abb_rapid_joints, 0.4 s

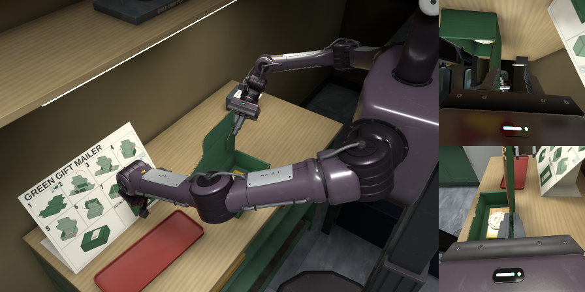R joints 56 44 -69 68 -59 36 20, 548 -129 188, 0 86 -51, 100 0 0, 5. L joints 71 30 -95 40 -52 58 16, 610 150 175, -1 -86 -52, 100 -4 4, 50. Torso joints 874. Base. Camera 64 793 1076, 37 -63 -68, -87 -50 -1
T_ROB_R: MoveAbsJ [56.0,44.4,-69.2,68.0,-58.5,36.4,19.6], vmax, fine, tool0;
T_ROB_R: g_MoveTo 5.4;
T_ROB_L: MoveAbsJ [70.9,30.4,-94.9,40.1,-52.2,58.0,15.7], vmax, fine, tool0;
T_ROB_L: g_MoveTo 49.6;
Set_torso [874.2];
Set_base [0.0,0.0,0.0];

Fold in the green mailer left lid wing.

T_ROB_R: g_MoveTo 0.0;
T_ROB_L: MoveAbsJ [63.7,39.7,-82.4,59.4,-52.5,44.2,18.7], vmax, fine, tool0;
Set_base [0.1,0.0,0.0];
